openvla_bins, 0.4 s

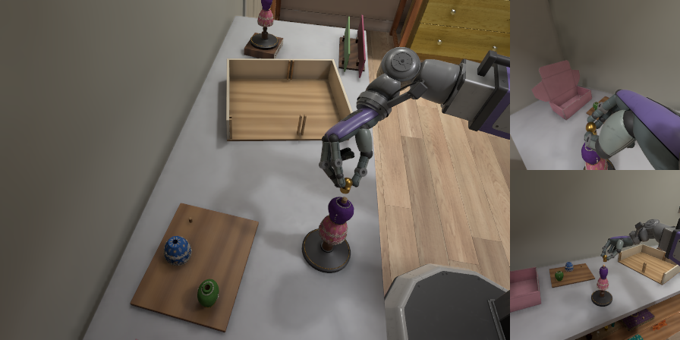R 168 18 649, 4 100 5, -99 4 -15, 14, tips 15 33 121, 24 62 123, 6 62 122, -8 30 71, -18 31 64. Camera 730, 4 -66 -75

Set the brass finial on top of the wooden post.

129 137 134 130 127 129 1 128 128 128 128 128 128 128 128 128 128 128 128 128 128 128
